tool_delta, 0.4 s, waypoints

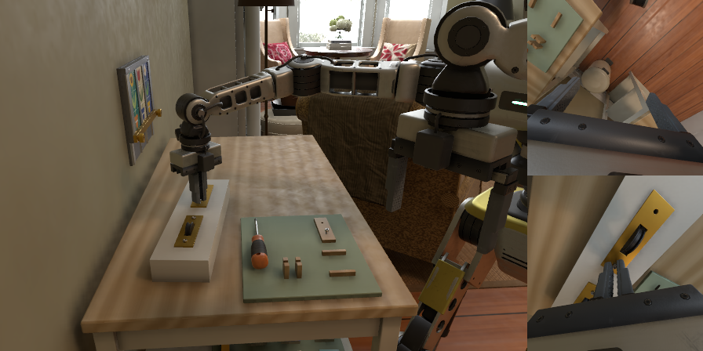R -153 410 856, 0 100 0, 69 0 72, 8. L 206 234 423, 0 100 0, 59 0 -81, 110. Base. Camera 483, 0 39 92, 100 0 0

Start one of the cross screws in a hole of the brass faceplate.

R500499502500500606492 L500500500 B500500500
